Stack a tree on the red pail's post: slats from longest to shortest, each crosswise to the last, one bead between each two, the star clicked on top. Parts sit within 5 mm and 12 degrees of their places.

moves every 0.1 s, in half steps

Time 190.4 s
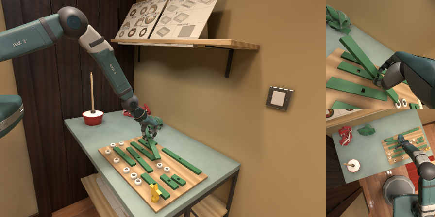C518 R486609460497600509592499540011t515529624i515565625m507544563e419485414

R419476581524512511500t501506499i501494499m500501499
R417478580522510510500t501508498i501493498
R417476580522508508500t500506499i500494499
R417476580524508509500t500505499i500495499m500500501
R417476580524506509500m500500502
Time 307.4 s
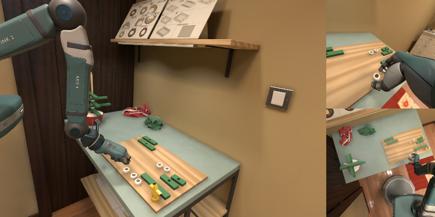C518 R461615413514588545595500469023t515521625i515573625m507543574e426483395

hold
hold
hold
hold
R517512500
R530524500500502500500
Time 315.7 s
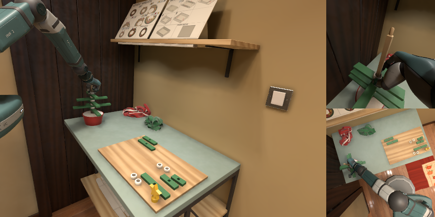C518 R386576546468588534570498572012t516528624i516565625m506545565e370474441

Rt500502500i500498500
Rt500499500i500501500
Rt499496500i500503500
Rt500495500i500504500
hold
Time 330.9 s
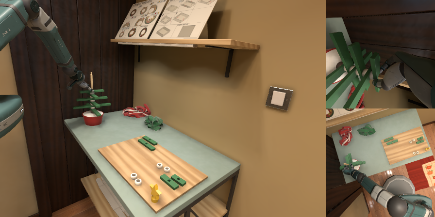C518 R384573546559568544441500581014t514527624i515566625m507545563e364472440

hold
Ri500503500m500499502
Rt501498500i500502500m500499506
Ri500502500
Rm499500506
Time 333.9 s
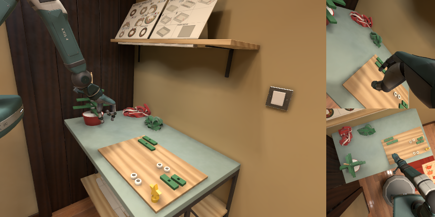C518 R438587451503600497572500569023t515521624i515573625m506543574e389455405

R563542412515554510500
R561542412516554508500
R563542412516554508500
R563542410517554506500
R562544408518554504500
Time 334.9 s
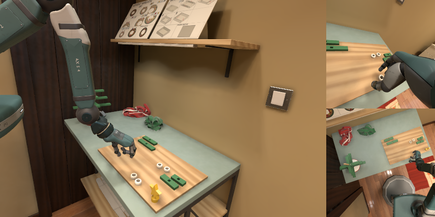C518 R467608410504595530599500484023t515521624i515573625m506543574e419473391

R554544411517544494500
R542534428513534494500
R523520455508520496500
hold
R503502493
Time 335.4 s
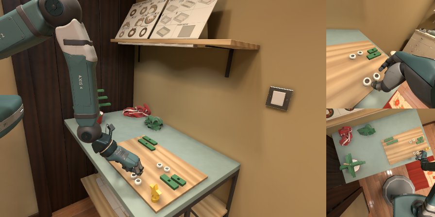C518 R476615397516591538592501461023t515521624i515573625m506543574e427482384

hold
hold
hold
hold
R513508499493494502500
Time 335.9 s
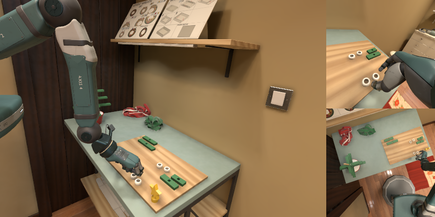C518 R476616396516591537592500461023t515521624i515573625m506543574e427482383

R527518497488488504500
R529528498488488504500
R520532499490490503500
R510536497
R503534499
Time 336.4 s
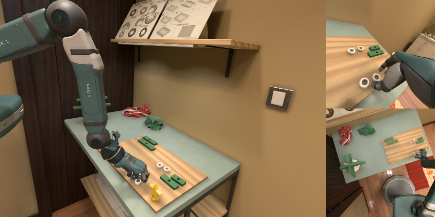C518 R481624395510595531595500469023t515521624i515573625m506543574e430488383

R501522498
R500508500
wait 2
Rt500504500i500495500
hold
Ri500495500
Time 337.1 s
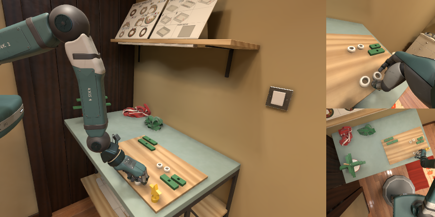C518 R481625395511594531595500469019t515523624i515570626m506543574e432490384

Rt500503501i500495500
Rt500503501i500495500
Rt500503500i500495500
Rt500506500i500494500
Rt500504499i500497499
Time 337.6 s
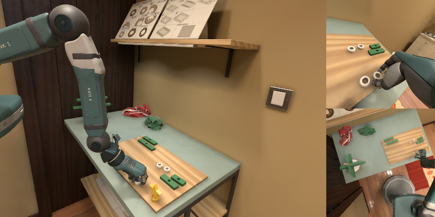C518 R481625395511594531595500469013t515527625i515565626m506543574e432490384

Rt501508498i501493498m500500498
Rt501512496i502489496m500500497
R497484503i502488496
R495456509500498500500t501513497i502487496m500500497
R483438528500494500500i501488497m500500497
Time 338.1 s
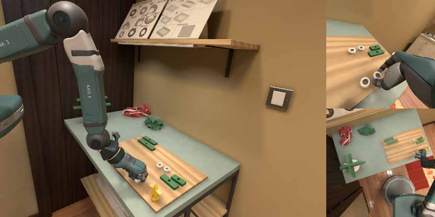C518 R481622396511594531595500469011t515528624i516564625m506544571e430487384

R465438555499486502500m500500497
R451444580499480502500m500500497
R446446589500478500500
R445448591500476500500t501512497m500500497
R445448591500476500500
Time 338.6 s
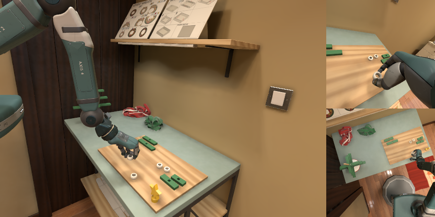C518 R469607414505595532599499485011t515528624i515564626m506544567e418472393

R444448592501476503500m500500497
R444448594502476501500
R444448594500474500500m500501498
R444448594500474500500
R444446594499474502500
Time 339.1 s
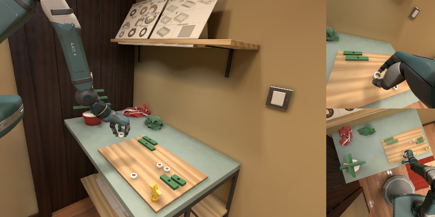C518 R456593436498595532600499507011t515528624i515564626m506545564e403461401

R442448594501474503500
R442448594502474501500
R442448594502474501500
R444446594500474500500
R441446595500474500500
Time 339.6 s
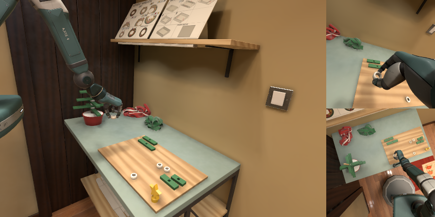C518 R442580458491595531596500529011t515528624i515564626m506545564e388454404

R441446595502476501500
R442446594502476501500
R442446594499476502500
R442448594499476502500
R442448594502478501500
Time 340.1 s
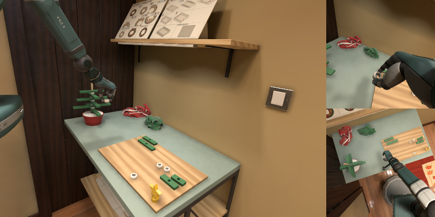C518 R428567481484595528588500548011t515528624i515564626m506545564e377450405

R440446593502478501500
R440446593502480501500
R441446591500480500500
R441448591500480500500
R441446591500482500500
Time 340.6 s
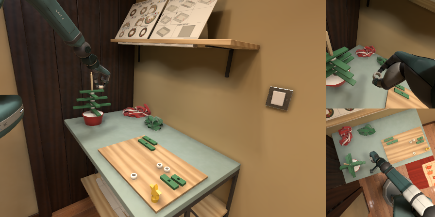C518 R413553503480595525577500563011t515528624i515564626m506545564e372450408

R441448591502484501500
R441446591502484501500
R441448589502484501500
R441448589500484500500
R439458590500484500500
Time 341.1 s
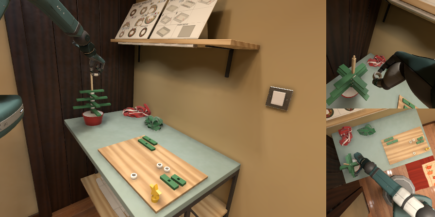C518 R399540526476595521567500574011t515528624i515564626m506545564e369453416

R437470594502486501500
R442488587502488501500
R451504574502490501500
R467510549502492501500
R483506523
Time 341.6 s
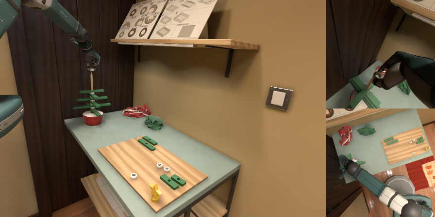C518 R387537546474595519559500581011t515528624i515564626m506545564e367461428

hold
R499498497
hold
hold
hold
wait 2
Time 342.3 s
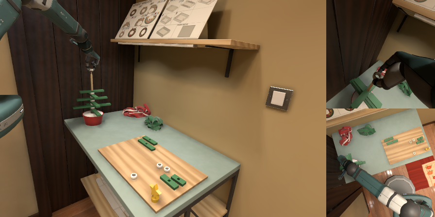C518 R386537546474594519559500581011t515528624i515564626m506545564e367461429

R503516499503500499500
R503534499503498497500
R501544498
R500548500
R501564498
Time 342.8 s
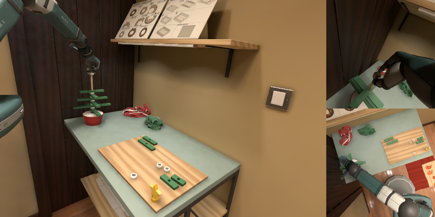C518 R386545546475595520558498581011t515528624i515564626m506545564e368463431

R501580498
R500592500
R500596500
R500576500
R501550498
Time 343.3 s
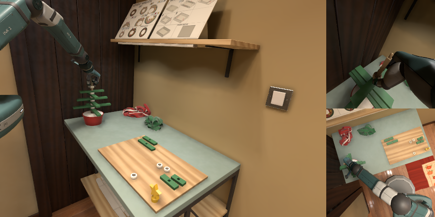C518 R386567546475595520558498581011t515528624i515564626m506545564e369470438

R501524498
hold
hold
Rt500509498i501490497m500500499
Rt500503499i500497499
Rt500499500i500501500m500500501
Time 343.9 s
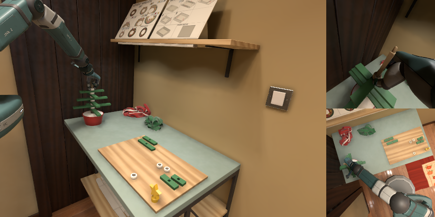C518 R386569546475595521558498581012t515528624i515564626m506545563e370471439

Rt500497500i500503500m500500501
Rt500495500i500505500
Rt500492500i500507500m500500502
Rt500492500m500497505
Rt499493500m500498508
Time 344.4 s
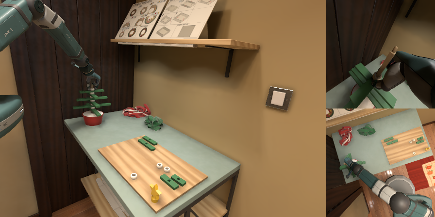C518 R386569546475594521558498581020t516523624i515572626m506544566e370471439

Rt499495500m500499507
Rm500501505
Rm500500502
Ri500499500m500501502
Rt500504500i501494499m500501501
R503500497t500509499i501489498m500501498
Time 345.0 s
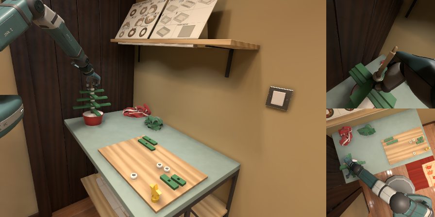C518 R386569546475594521558498581023t515520624i515572626m506543574e370471439

R518486485499504502500t500512498i501487497m500500497
R538472472497508501500t501511498m500500497
R560472454496510500500t500505499i500496499m500500497
R573488442494510498500t500494502i499509502m500500502
R585518433494508493500t499492502m500500502
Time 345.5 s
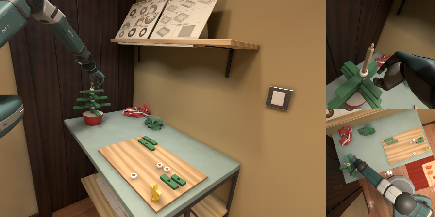C518 R397565538476595520563500577008t516530623i516562623m506544570e373467433

R590542429493506491500
R594556424491506490500m500500502
R595558422491506490500m500500502
R595558422491506490500
R595558422491506490500
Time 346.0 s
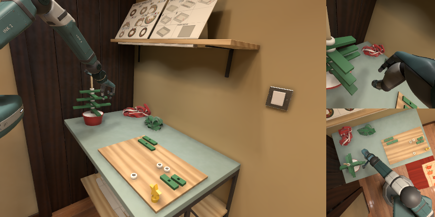C518 R420578519484598514567500574018t515523624i515570625m507543574e383467430

R595558422491506490500
R595558422491506490500
R597558423491506490500
R595558422491506490500
R595556422491506490500
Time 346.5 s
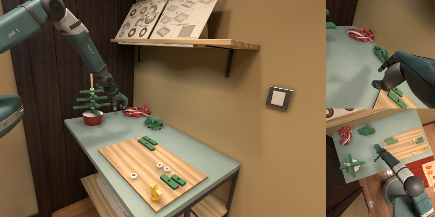C518 R443593500493599507571500570018t515523624i515570625m507543574e395473429

R596556420491506490500
R596558420491506490500
R595558422491504490500
R595558422491504490500
R590554425490504492500
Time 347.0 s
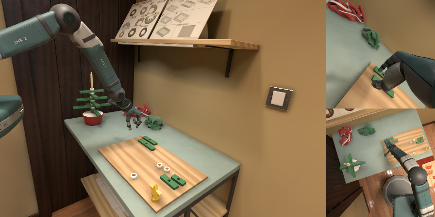C518 R467608480501600499574500567018t515523624i515570625m507543574e410483425

R575546436492504493500
R556532453
R529518473497502497500
R511506487
hold
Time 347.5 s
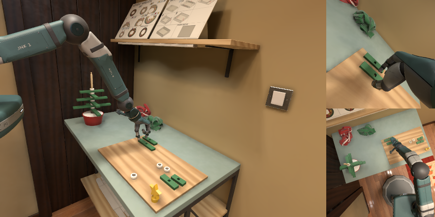C518 R479616470504600495575501566018t515523624i515570625m507543574e417490422

hold
hold
hold
hold
R517510506
R530522511500502500500
